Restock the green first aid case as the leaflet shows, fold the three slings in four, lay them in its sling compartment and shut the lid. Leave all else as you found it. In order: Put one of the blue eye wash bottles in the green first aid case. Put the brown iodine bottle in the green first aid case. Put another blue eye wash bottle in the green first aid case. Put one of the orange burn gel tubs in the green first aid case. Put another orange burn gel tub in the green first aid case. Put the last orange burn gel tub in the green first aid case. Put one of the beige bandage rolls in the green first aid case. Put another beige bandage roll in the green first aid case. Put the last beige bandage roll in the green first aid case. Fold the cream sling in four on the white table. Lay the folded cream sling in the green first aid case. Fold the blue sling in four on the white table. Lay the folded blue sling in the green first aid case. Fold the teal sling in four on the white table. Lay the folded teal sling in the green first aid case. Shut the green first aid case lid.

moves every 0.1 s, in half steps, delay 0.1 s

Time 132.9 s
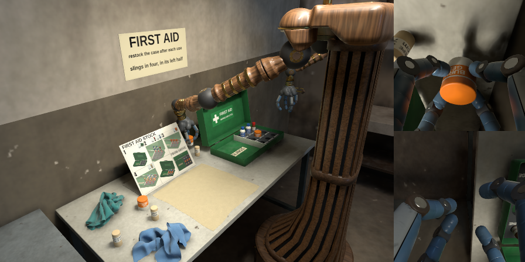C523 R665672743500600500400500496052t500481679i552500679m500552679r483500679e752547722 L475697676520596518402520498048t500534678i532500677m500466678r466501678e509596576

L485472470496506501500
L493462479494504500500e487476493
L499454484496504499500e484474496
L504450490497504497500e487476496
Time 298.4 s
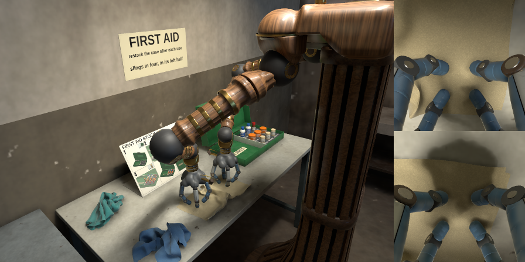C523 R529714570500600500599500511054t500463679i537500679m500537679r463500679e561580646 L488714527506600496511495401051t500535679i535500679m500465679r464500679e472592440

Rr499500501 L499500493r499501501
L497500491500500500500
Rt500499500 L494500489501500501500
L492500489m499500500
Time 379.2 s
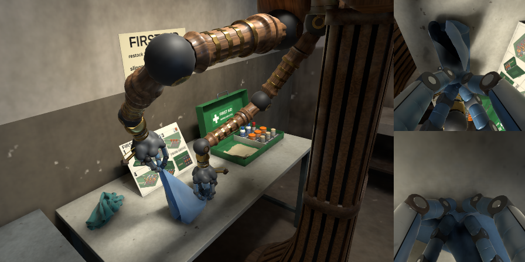C523 R501714537505600499419504441022t500481679i519500680m502522679r479499679e580607591 L453642493522593531403523499000t500509680i511502681m500490679r490499678e486520397

R500504503t500506500i494500500m498494500r505501500
Rt500506500i495500500r504501500
R501504501t500506499i494500499m498495500r505501500
R500504503t500507499i494500499m499494500r505501500
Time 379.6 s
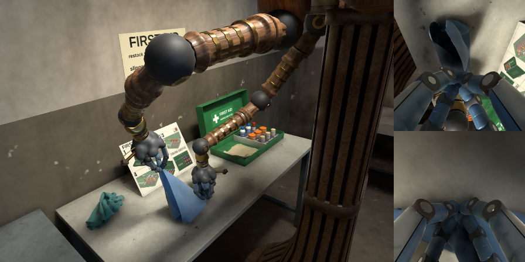C523 R500714537505600499419504441011t500487680i513500680m501517679r483499679e579607591 L453642493522593531403523499000t500509680i511502681m500490679r490499678e486520397

R500504503500502500500t500504499i493500499m499494500r501501500
R500506503t500502499i492501501m499498499
R500506503i491501500
R499506504t500507496i489501496m500493496r506500497
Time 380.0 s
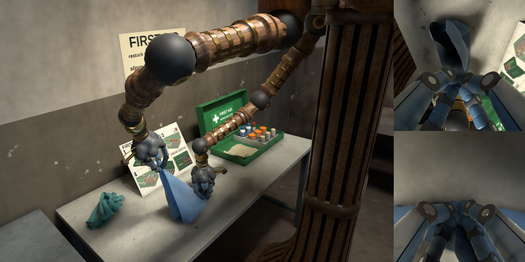C523 R500713537505600499419504442009t500487681i510498683m500515680r483500680e579606591 L453641493522593531403523499000t500509680i511502681m500490679r490499678e486520397

R499506504t500517491i480502485m500480489r518500490
Rt500525485i468502474m501469480r529500481
R503504503t500528482i463502469m500464475r533500477
Ri464501471
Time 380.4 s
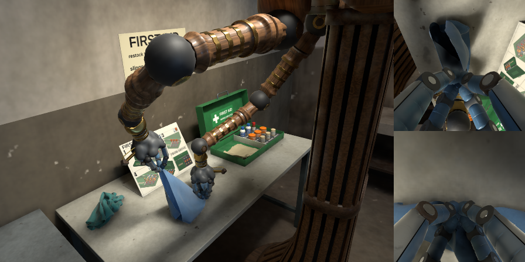C523 R499714537506600499419504442006t500488680i509499681m500514679r486501678e578606590 L453642493522593531403523499000t500509680i511502681m500490679r490499678e486520398

R504500501m500465476
hold
hold
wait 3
R503494503
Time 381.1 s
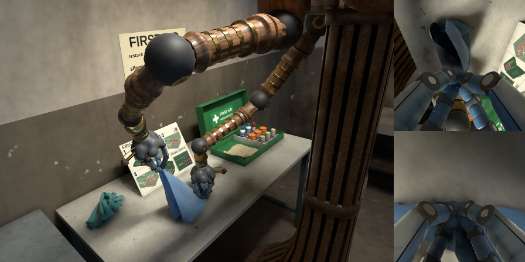C523 R499714538505600499419504442006t500488680i509498681m500513679r486501678e578606590 L453642493522593531403523499000t500509680i511502681m500490679r490499678e486520397

R503486503 L504494499
R504472501 L509492497
R504458501 L510490496
R507450501 L510488496499500499500
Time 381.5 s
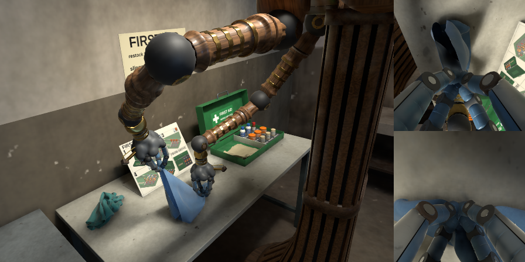C523 R499710538505600499419504442006t500488680i509498681m500513679r486501678e579606592 L453641492522593531403523499000t500509680i511502681m500490679r490499678e486519397

R508444503500498500500 L511486494
R516444507499496501500 L511486494
R525446511497496503500e527508527 L511486494
R532452516497496503500 L513486496
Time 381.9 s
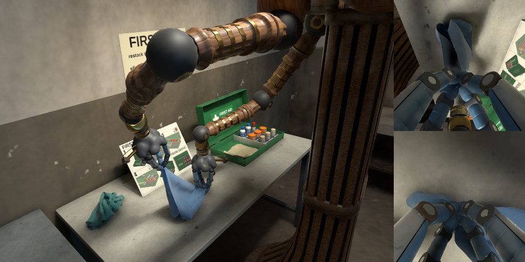C523 R501699539504600499419503441005t500488680i509498681m500513679r486501678e584608596 L455638491522593530403524499000t500509680i511502681m500490679r490499678e488517395

R537454520497496506500 L511486494
R539456520497494506500 L511488494
R541456519497494503500 L511488494499500499500
R538458519497496503500 L511486494
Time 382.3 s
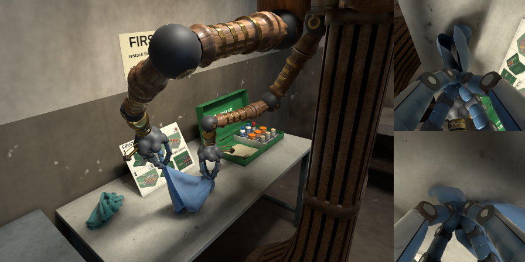C523 R509687543499600496422497437005t500488680i509498681m500513679r486501678e596612602 L457636490523593530403524499000t500509680i511502681m500490679r490499678e489515394

R538458519499494504500e542510514 L511486494
R539458520499494504500e541508519 L511488494499500499500
R541458519497494503500 L511488494
R541458521497494503500 L513486496499500499500
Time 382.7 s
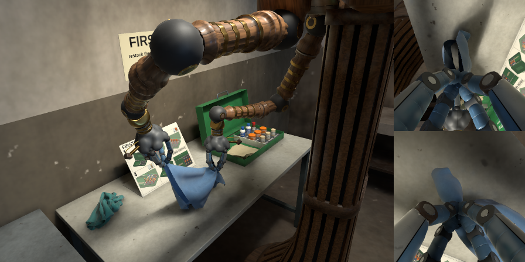C523 R515678546495600494424492435005t500488680i509498681m500513679r486501678e608615605 L459633488523593530403525499000t500509680i511502681m500490679r490499678e490513393

R539456523499494504500 L513486496e500486500
R539456520499494504500 L511488494497500500500
R535454519497494503500 L511488494
R531452517496494501500 L513488496497500497500
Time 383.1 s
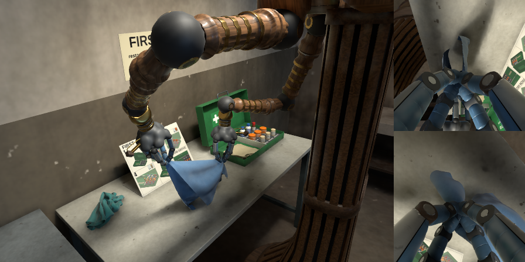C523 R524667551491599491428487431005t500488680i509498681m500513679r486501678e618616610 L461630487524593528403525499000t500509680i511502681m500490679r490499678e491510392

R528448514494494500500 L513486496
R524446513494494500500 L511488497499500499500
R523446511493494499500 L513488496497500497500
R521446510493494499500 L513486496
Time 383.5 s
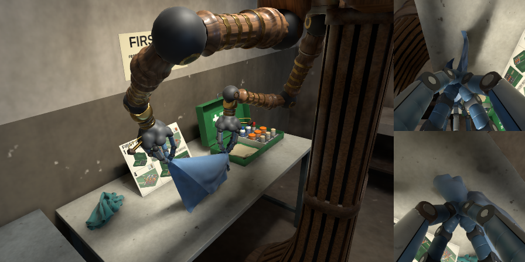C523 R529655554490599486432483429005t500488680i509498681m500513679r486501678e622614616 L463628486525593527404527498000t500509680i511502681m500490679r490499678e492508391

R518444510494494500500e491486531 L513486496497502497500
R518444510493496501500e480468559 L513488496
R520444509493494499500e473456575 L513488499497500497500
R518444510493494499500e470448578 L514486497
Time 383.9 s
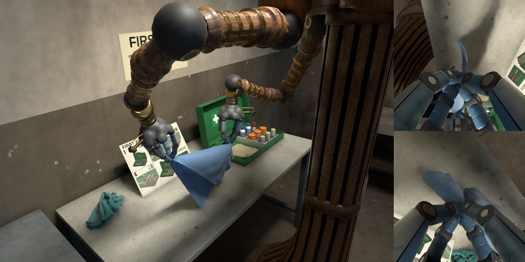C523 R533643556490598481434480427005t500488680i509498681m500513679r486501678e621610624 L465626485528593526404529498000t500509680i511502681m500490679r490499678e492506391

R518444510492494500500e470442578 L513486496497500497500
R520444509492494500500e477446568 L511488494497500497500
R520444509492494500500e481450558 L513488496497500497500
R518448507492494500500e483452551 L513488496
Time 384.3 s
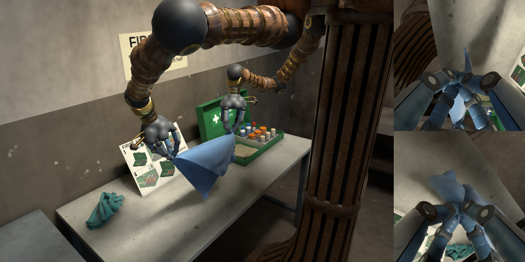C523 R537631558491597476438476426005t500488680i509498681m500513679r486501678e615598641 L468623484529593524405531498000t500509680i511502681m500490679r490499678e493503391

R516456507494496500500e488466534 L511490497499500499500
R511470506496496499500 L510492499
R507482504 L507496499499500499500
hold
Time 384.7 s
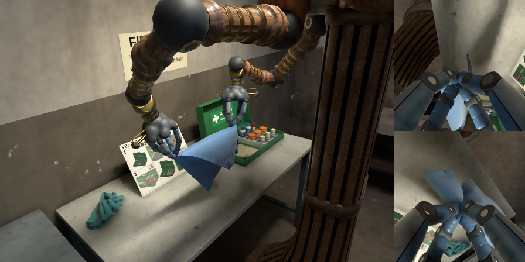C523 R539623559492596473440474425005t500488680i509498681m500513679r486501678e613591648 L469622484530592523405532497000t500509680i511502681m500490679r490499678e493502391

hold
hold
R506498500499500501500
hold
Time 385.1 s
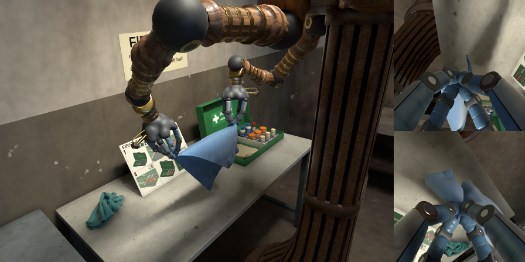C523 R539622559493596472440474425005t500488680i509498681m500513679r486501678e613591649 L469622484531592523405532497000t500509680i511502681m500490679r490499678e493502391

hold
hold
hold
hold
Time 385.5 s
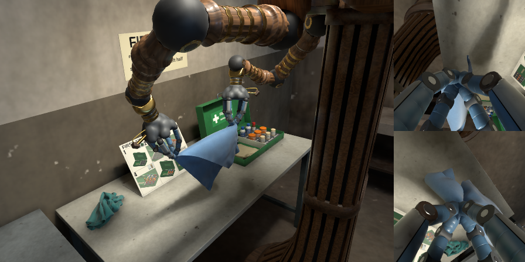C523 R539622559492596472440473425005t500488680i509498681m500513679r486501678e613591649 L469622484531592523405532497000t500509680i511502681m500490679r490499678e493502391

hold
hold
hold
hold
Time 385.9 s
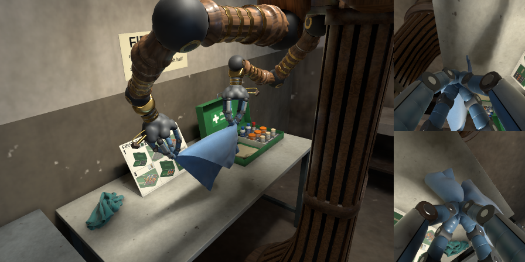C523 R539622559492596472440473425005t500488680i509498681m500513679r486501678e613591649 L469622484531592523405532497000t500509680i511502681m500490679r490499678e493502391

hold
hold
hold
hold
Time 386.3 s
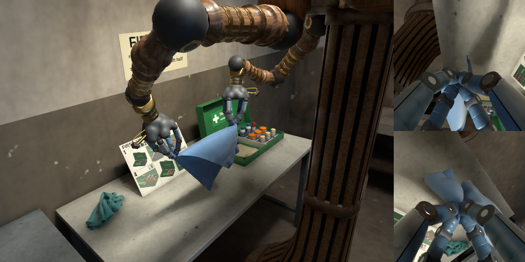C523 R539622559492596472440473425005t500488680i509498681m500513679r486501678e613591649 L469622484531592523405532497000t500509680i511502681m500490679r490499678e493502391

hold
hold
hold
hold
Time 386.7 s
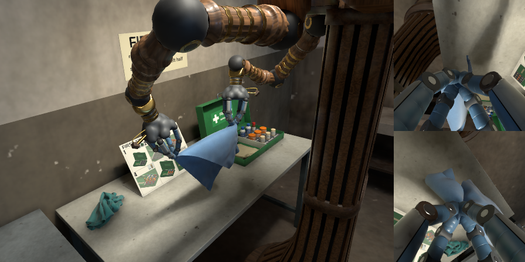C523 R539622559492596472440473425005t500488680i509498681m500513679r486501678e613591649 L469622484531592523405532497000t500509680i511502681m500490679r490499678e493502391

hold
hold
hold
hold
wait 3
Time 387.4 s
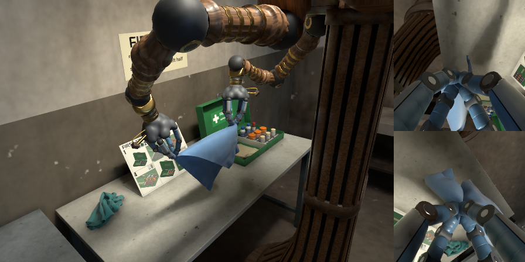C523 R539622559492596472440473425005t500488680i509498681m500513679r486501678e613591649 L469622484531592523405532497000t500509680i511502681m500490679r490499678e493502391

hold
hold
hold
hold
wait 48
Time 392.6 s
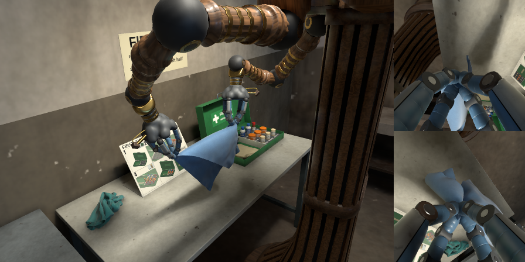C523 R539622559492596472440473425005t500488680i509498681m500513679r486501678e613591649 L469622484531592523405532497000t500509680i511502681m500490679r490499678e493502391

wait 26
R504504499 L506500497
R509508494 L509504494
R516514490 L513512490
R520522486 L518520487e501510499
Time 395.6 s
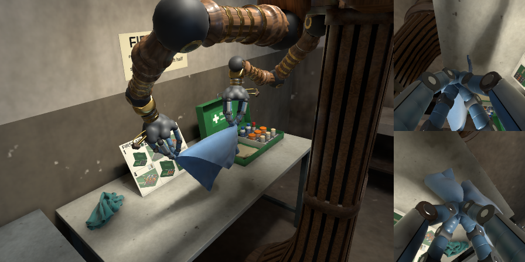C523 R540623559492596472440473425005t500488680i509498681m500513679r486501678e614592648 L470622483531592523405532497000t500509680i511502681m500490679r490499678e493502390

R524528482 L523526483e504512496
R526532480 L524528482e507516493
R520536483501498501500 L521532485e506518492
R514540489503496500500e507502496 L517536486499500501500
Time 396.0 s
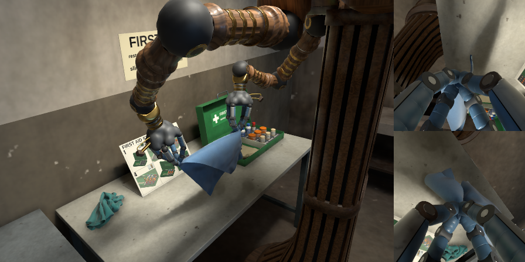C523 R544629555492596472440473425005t500488680i509498681m500513679r486501678e618594647 L474628479531592523405532497000t500509680i511502681m500490679r490499678e496504389

R504544496506494500500 L509538494497500503500
R496544504506492500500 L503540503496500504500
R487538513504492501500e493496501 L493536510e476518521
R481536518506492503500e490494504 L489534514496500504500e472520525
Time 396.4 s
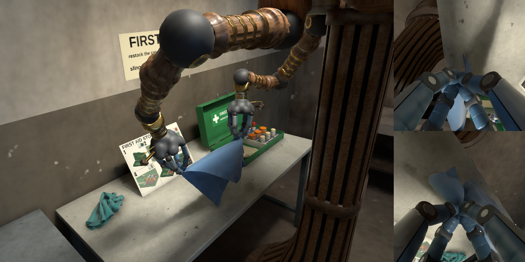C523 R545638553493596474443475422005t500488680i509498681m500513679r486501678e618594646 L476636478530593522405532497000t500509680i511502681m500490679r490499678e495510389

R481534521506492503500 L486532517496500504500e474524525
R481532521504494501500 L483530520e473526527
R479530521503496500500 L483528520497500503500
R477528522503496500500 L481526521
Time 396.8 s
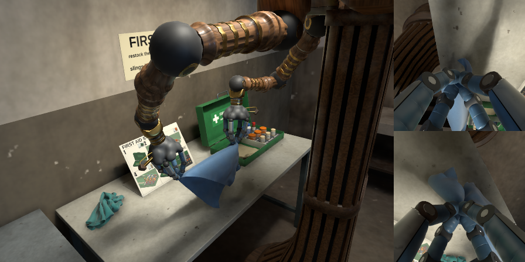C523 R540647558494597478448478417005t500488680i509498681m500513679r486501678e616594647 L472645481528594519405530496000t500509680i511502681m500490679r490499678e489515394

R479530524 L481528524499500504500
R477530525503498503500 L480526522
R477528525503498503500 L480526522497500503500
R477528525504496501500 L480524522
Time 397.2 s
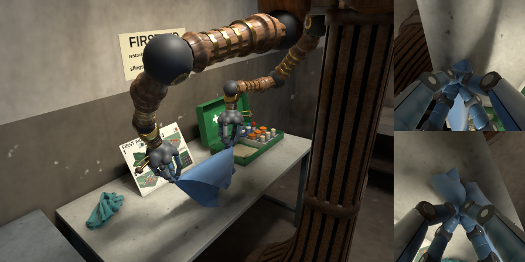C523 R534654563494598480451480416005t500488680i509498681m500513679r486501678e614592648 L466652486527595518404528496000t500509680i511502681m500490679r490499678e484521399

R476528524 L480526522e477520531
R477528522501498501500 L479526521
R477530522501496501500 L479526524499500504500
R477530522503496503500 L480526525
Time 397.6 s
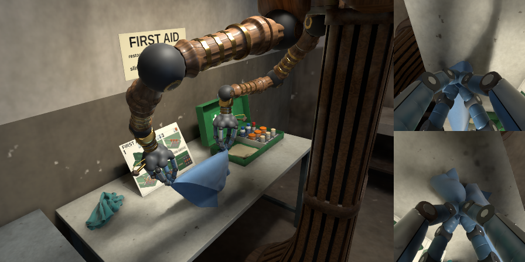C523 R528661568495598482453481414005t500488680i509498681m500513679r486501678e612591648 L461658491527595517404528496000t500509680i511502681m500490679r490499678e479526406

R479528524 L480524522
R477528525503498500500 L479524521499500501500
R477528525503496500500 L480526522497502503500
R476528524 L480526522
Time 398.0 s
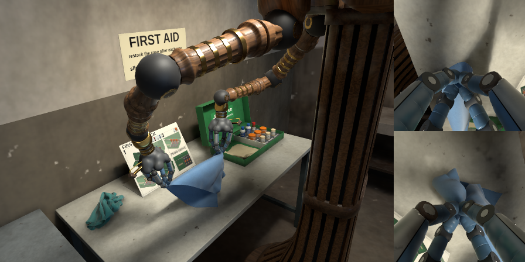C523 R522668573495598483455483412005t500488680i509498681m500513679r486501678e609591647 L456664496526595516404527496000t500509680i511501681m500490679r490499678e476532412

R476528524503498503500 L479526524e483522537
R477528525504496501500 L479524524499498504500
R477528525 L481524524
R476528524501498501500 L480524522497500503500
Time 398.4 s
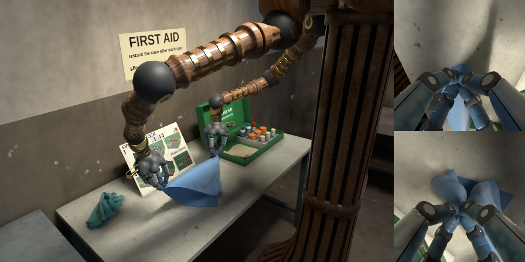C523 R516674578495599485457484411005t500488680i509498681m500513679r486501678e605591646 L451670501525596515403526496000t500509680i511501681m500490679r490499678e472537420

R476528524503498503500 L479524521
R479528524504496501500 L479526524
R479528524 L479526524500500503500
R476526524501498501500 L480524522499500504500e488522542
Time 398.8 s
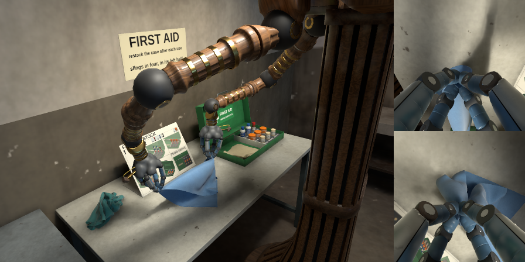C523 R510682584496599487459486410005t500488680i509498681m500513679r486501678e601590645 L445677506524596514403525496000t500509680i511501681m500490679r490499678e470543427

R476526524503498503500 L480524522e487522547
R477528525504496501500 L480524525
R479530524 L480526522
R477530522503496503500 L479524521497500503500
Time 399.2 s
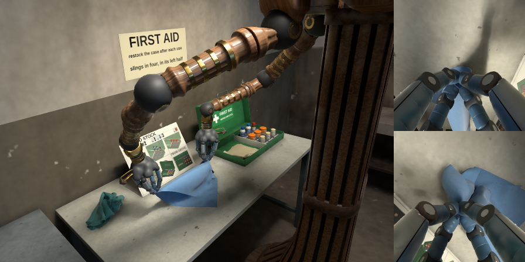C523 R503688589496599488462488408005t500488680i509498681m501513679r486501678e597590643 L439683511523596513403524496000t500509680i511501681m500490679r490499678e468548435

R480534517504494501500 L479524524
R482536513506494500500 L479524524499500504500
R484538507507494501500 L480526522499500504500
R487540504507492501500e466500477 L480522522497500506500e494520554
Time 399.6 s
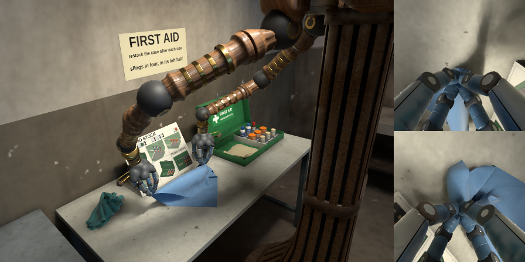C523 R498696593497600491465490407005t500488680i509498681m501513679r486501678e591590639 L434689516522597512403523496000t500509680i511501681m500490679r490499678e468554443

R490538501506492503500e469498477 L483518523494500506500e493512552
R492530500504494501500 L484514518494500506500e495510547
R497520497504496501500 L491508511496500507500
R501512499 L497502506
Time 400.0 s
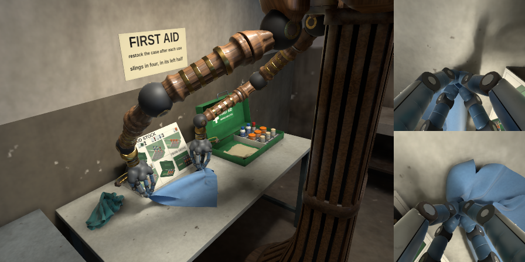C523 R495705594497600495470494405005t500488680i509498681m501513679r486501678e585590634 L429694521520598509402520495000t500509680i511501681m500490679r490499678e466557453

R501504499501498501500
L503496500499500501500
R503498500
L501498501
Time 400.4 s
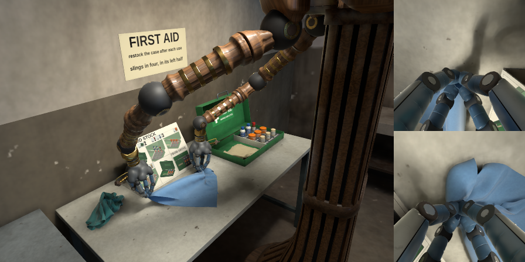C523 R494707594497600496472495404005t500488680i509498681m501513679r486501678e584590633 L428695521518598508402518495000t500509680i511501681m500490679r490499678e466557454

hold
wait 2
Ri466502473m499466476r532499477
Rt500517488i476502480m499476483r522499484
Rt500498496i500502493m499498495r501499495
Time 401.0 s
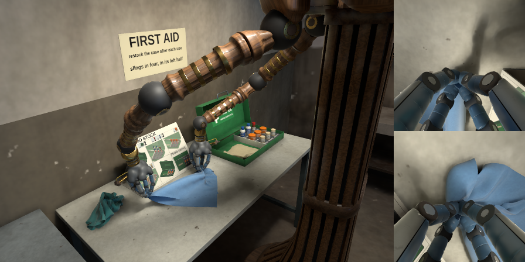C523 R494707594496600496472495404005t500488680i509498681m501513679r486501678e584591633 L428695522518598507402518495000t500509680i511501681m500490679r490499678e466557455

Rt500484499i520502500m499516500r484499500
Rt500483500i524502500m499520501r481500501
Rt500482501i524501501m500521502r480500503
Rt500491500i511500500m500510501r491500502
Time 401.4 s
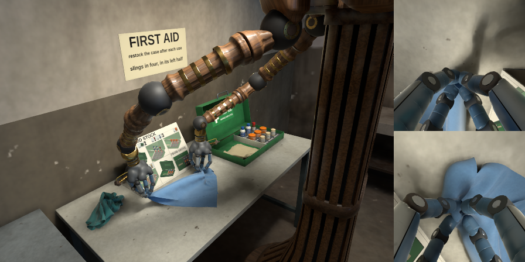C523 R494707594496600496472495404020t500480678i517500678m500519677r480500676e584591633 L428695522518598507402518495000t500509680i511501681m500490679r490499678e466557455

Rt500497500m500502501
Ri499500501r501500501
Rt500503499i498500499m500498499r503500499
Rt500507497i492500496m500492496r509500496
Rt500508497i490500496m500491496r511500495
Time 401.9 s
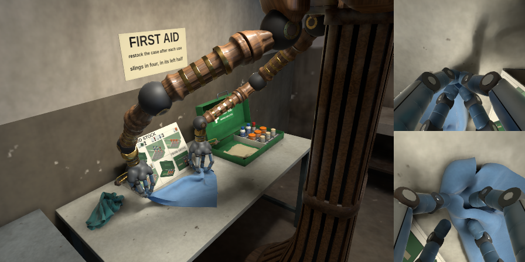C523 R494707594496600496472495404045t500468679i533500679m500533679r468500679e584591633 L428695522518598507402518495000t500509680i511501681m500490679r490499678e466557455

Rt500505498i494500498m500494498r507500497
Rt500494502i505500503m500505503r494500503
R503496500
R503494500
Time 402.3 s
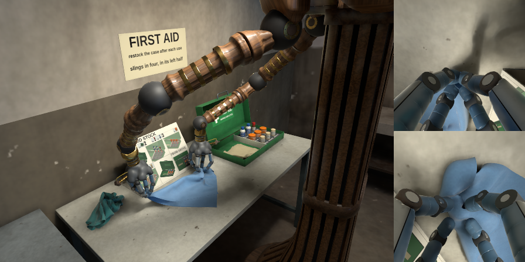C523 R494707594496600496472495404032t500474676i526500676m500526676r475500675e584591633 L428695522518598507402518495000t500509680i511501681m500490679r490499678e466557455

R503494500t500498501
R503492500
R503488500
R504480501
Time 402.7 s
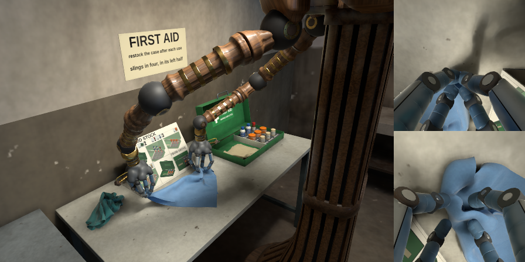C523 R494706594496600496472495404044t500468679i532500678m500532679r468500679e584590633 L428695522518598507402518495000t500509680i511501681m500490679r490499678e466557455

R504474501
R503466500
R501460501
R501472501
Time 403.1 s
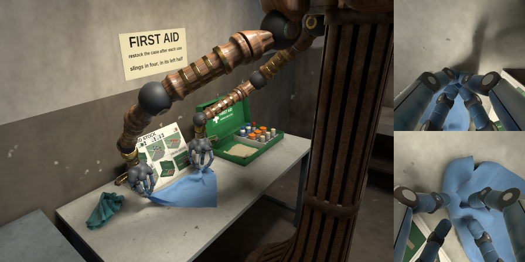C523 R495700594496600496472495404044t500468679i532500678m500532679r468500679e585589636 L428695522518598507402518495000t500509680i511501681m500490679r490499678e466557455

R503490500
hold
R503498500
hold
R504492496
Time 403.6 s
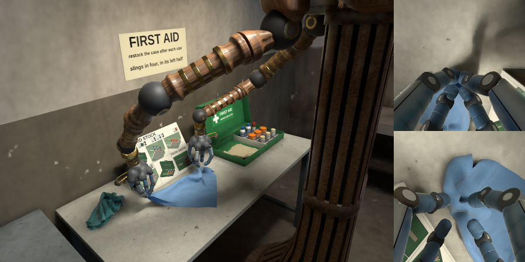C523 R494697594496600496472495404044t500468679i532500678m500532679r468500679e586588637 L428695522518598507402518495000t500509680i511501681m500490679r490499678e466557455

R507484490
R510470482
R513456470500502500500
R514452458500506500500e493492504
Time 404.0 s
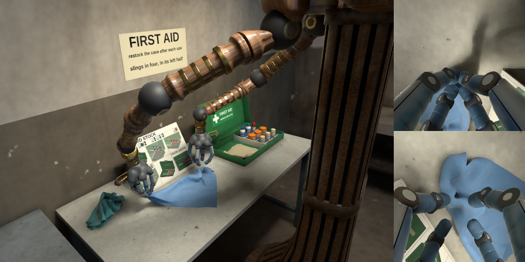C523 R496692591496600496472495404044t500468679i532500678m500532679r468500679e586588638 L428695522518598507402518495000t500509680i511501681m500490679r490499678e466557454

R516456451499512499500e489496497
R516472451500520497500
R512488455500526497500
R509498458500528497500
